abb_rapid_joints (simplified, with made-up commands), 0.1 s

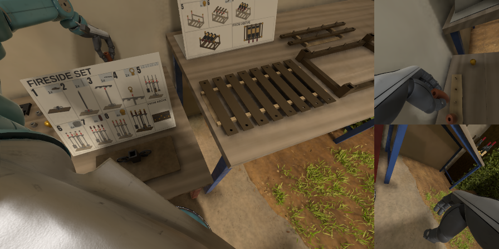R joints -59 34 9 101 27 8 8, 100 -419 520, 0 0 -100, 100 -1 0, 50, tips 15 14 125, 21 80 125, 4 79 125. L joints 109 77 -114 53 117 -50 -19, 509 656 781, -16 -12 -98, -97 -19 18, 21, tips 15 -29 124, 21 -65 125, 4 -66 125. Torso joints 168. Base. Head 33 59. Camera 189 37 1203, 44 28 -85, 54 -84 0
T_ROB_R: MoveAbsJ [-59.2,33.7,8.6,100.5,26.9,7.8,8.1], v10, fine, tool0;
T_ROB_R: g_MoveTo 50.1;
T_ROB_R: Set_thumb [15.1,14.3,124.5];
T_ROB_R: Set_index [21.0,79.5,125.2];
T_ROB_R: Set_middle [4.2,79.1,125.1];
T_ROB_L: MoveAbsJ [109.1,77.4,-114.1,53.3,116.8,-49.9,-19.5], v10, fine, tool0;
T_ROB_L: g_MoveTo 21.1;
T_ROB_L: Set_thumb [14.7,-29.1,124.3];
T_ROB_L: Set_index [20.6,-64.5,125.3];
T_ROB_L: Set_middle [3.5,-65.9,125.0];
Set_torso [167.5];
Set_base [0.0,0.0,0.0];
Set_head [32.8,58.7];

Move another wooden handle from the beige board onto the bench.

T_ROB_R: g_MoveTo 50.3;
T_ROB_R: Set_thumb [15.2,14.1,124.5];
T_ROB_R: Set_index [21.0,79.9,125.6];
T_ROB_R: Set_middle [4.2,79.5,125.2];
T_ROB_L: MoveAbsJ [110.9,77.9,-113.5,54.0,114.8,-51.8,-18.3], v100, fine, tool0;
T_ROB_L: g_MoveTo 6.3;
T_ROB_L: Set_thumb [16.1,-45.2,119.3];
T_ROB_L: Set_index [20.0,-53.0,121.5];
T_ROB_L: Set_middle [4.0,-61.2,123.3];
